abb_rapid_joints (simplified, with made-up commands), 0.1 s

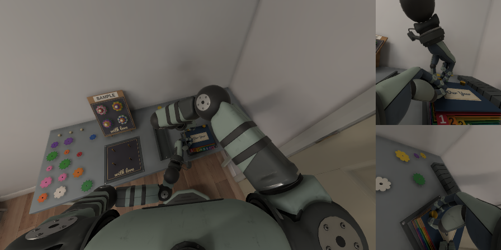R joints 102 -20 43 75 77 -9 63, 488 -48 62, 0 0 -100, 46 -89 0, 14, tips 13 26 104, 22 52 105, 5 53 105, -8 36 46. L joints 23 22 85 103 -66 22 -99, 419 -51 62, 50 -78 -37, -86 -41 -30, 0, tips 13 -35 104, 20 -42 105, 6 -44 106, -9 -35 50. Torso joints 767. Base. Head -6 57. Camera 122 -6 686, 53 -5 -84, -10 -99 0
T_ROB_R: MoveAbsJ [102.2,-20.4,42.6,75.1,76.9,-8.7,63.3], v10, fine, tool0;
T_ROB_R: g_MoveTo 14.3;
T_ROB_R: Set_thumb [12.8,25.6,104.1];
T_ROB_R: Set_index [22.0,52.2,105.5];
T_ROB_R: Set_middle [5.5,52.8,105.4];
T_ROB_R: Set_ring [-8.2,35.9,46.5];
T_ROB_L: MoveAbsJ [23.3,22.5,84.6,102.8,-66.1,22.3,-98.8], v10, fine, tool0;
T_ROB_L: g_MoveTo 0.0;
T_ROB_L: Set_thumb [12.6,-35.4,104.2];
T_ROB_L: Set_index [20.0,-41.6,105.2];
T_ROB_L: Set_middle [6.3,-44.0,106.2];
T_ROB_L: Set_ring [-8.7,-34.5,50.4];
Set_torso [766.7];
Set_base [0.0,0.0,0.0];
Set_head [-5.8,57.4];

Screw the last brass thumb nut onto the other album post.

T_ROB_R: MoveAbsJ [106.8,-16.1,41.8,88.7,68.0,3.0,55.4], v600, fine, tool0;
T_ROB_R: g_MoveTo 29.4;
T_ROB_R: Set_thumb [11.9,17.9,104.1];
T_ROB_R: Set_index [20.4,60.8,104.4];
T_ROB_R: Set_middle [5.5,60.6,104.5];
T_ROB_R: Set_ring [-8.2,34.9,50.5];
T_ROB_L: MoveAbsJ [23.2,22.6,84.5,102.4,-65.8,22.7,-98.6], v50, fine, tool0;
T_ROB_L: g_MoveTo 0.4;
T_ROB_L: Set_thumb [12.7,-37.6,103.3];
T_ROB_L: Set_index [19.9,-40.2,105.0];
T_ROB_L: Set_middle [5.3,-40.1,104.4];
T_ROB_L: Set_ring [-8.8,-34.7,49.9];
